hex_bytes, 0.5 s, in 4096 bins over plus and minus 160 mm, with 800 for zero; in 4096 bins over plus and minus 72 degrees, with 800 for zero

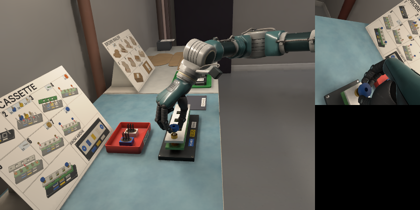R 15 371 651, 0 100 1, -91 0 -41, 22, tips 15 27 124, 24 64 125, 7 64 125, -10 43 56, -22 42 51. Base. Camera 1325, -4 42 91, 100 9 0

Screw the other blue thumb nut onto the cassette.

806804862800800800EE581482D7F37FB7EF803800800800800800800800800800800800800
